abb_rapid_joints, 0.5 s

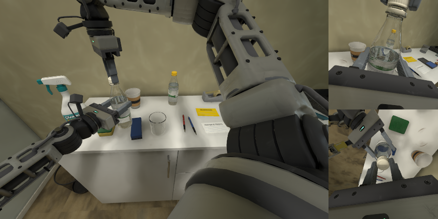R joints 130 37 -115 81 -60 96 -41, 480 -220 296, 0 0 -100, 98 -18 0, 30. L joints 68 7 -83 82 -28 2 -84, 484 -229 191, 26 -97 0, -97 -26 0, 62. Torso joints 408. Camera 99 -64 445, 54 -58 -61, -73 -68 0
T_ROB_R: MoveAbsJ [129.9,36.9,-115.0,81.1,-59.6,95.7,-40.6], vmax, fine, tool0;
T_ROB_R: g_MoveTo 30.4;
T_ROB_L: MoveAbsJ [67.6,7.5,-83.5,81.6,-28.5,2.0,-84.1], vmax, fine, tool0;
T_ROB_L: g_MoveTo 62.1;
Set_torso [408.2];

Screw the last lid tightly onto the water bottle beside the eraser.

T_ROB_R: MoveAbsJ [134.2,35.1,-122.6,82.1,-55.3,91.7,13.3], vmax, fine, tool0;
T_ROB_R: g_MoveTo 0.0;
T_ROB_L: MoveAbsJ [67.7,7.6,-83.3,81.9,-28.5,1.8,-84.1], vmax, fine, tool0;
T_ROB_L: g_MoveTo 52.6;
